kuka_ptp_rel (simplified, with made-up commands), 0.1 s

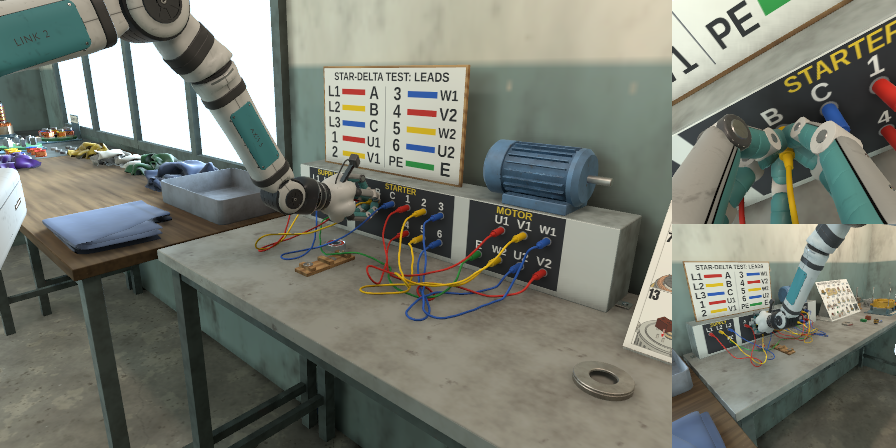R joints -23 64 85 9 -45 167, 826 297 104, 93 28 -24, -18 -20 -96, 6, tips 0 -8 142, 9 -3 146, 9 9 144, -9 9 144, -9 -3 146. Torso joints 702. Camera 290 -667 403, 40 86 -31, 91 -42 -1

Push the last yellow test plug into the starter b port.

PTP_REL {A1 0.03, A2 0.25, A3 -0.57, A4 0.01, A5 0.33, A6 -0.06}
GRIP(39.5)
